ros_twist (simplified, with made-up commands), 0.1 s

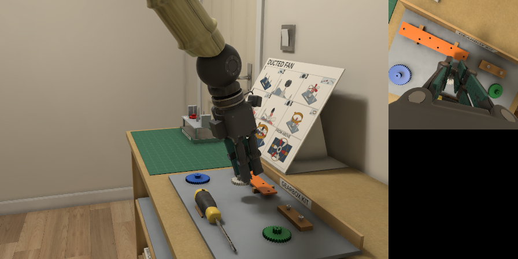R 536 -607 74, 26 -17 -95, -56 -83 0, 15. Base. Camera -169 -917 360, 82 52 -25, 53 -85 -1

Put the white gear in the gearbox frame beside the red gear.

twist: {linear: {x: 0.119, y: 0.114, z: 0.095}, angular: {x: -0.09, y: -0.16, z: -0.15}}
gripper: {position: 0.009}
cmd_vel: {linear: {x: 0.000, y: 0.000}, angular: {z: 0.00}}
